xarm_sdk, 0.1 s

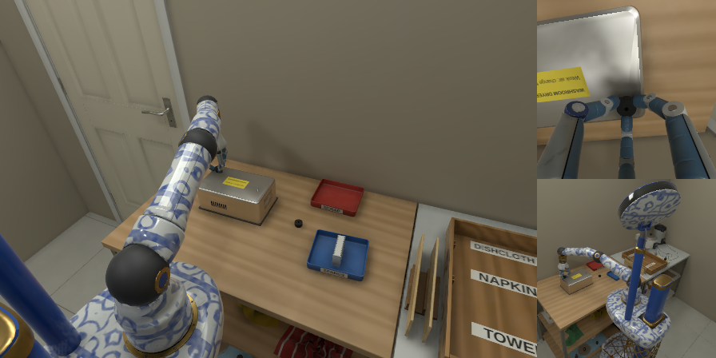R 659 244 122, 0 0 -100, 59 81 0, 23, tips 0 -19 146, 17 9 146, -17 10 146. Base. Camera -167 -409 828, 71 37 -60, 43 -90 -5
arm.set_servo_cartesian([658.7, 244.0, 121.7, 179.8, -0.2, 144.1])
arm.set_gripper_position(139)
arm.move_thumb(0.0, -19.5, 146.0)
arm.move_index(17.4, 8.9, 145.8)
arm.move_middle(-16.9, 10.3, 145.5)
base.move(0.0, 0.0, 0.0)

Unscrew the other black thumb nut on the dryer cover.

arm.set_servo_cartesian([659.9, 243.2, 122.3, 179.8, 0.1, 170.8])
arm.set_gripper_position(52)
arm.move_thumb(0.0, -10.8, 142.0)
arm.move_index(5.9, 3.2, 140.2)
arm.move_middle(-6.1, 4.3, 139.9)
base.move(0.0, 0.1, 0.0)
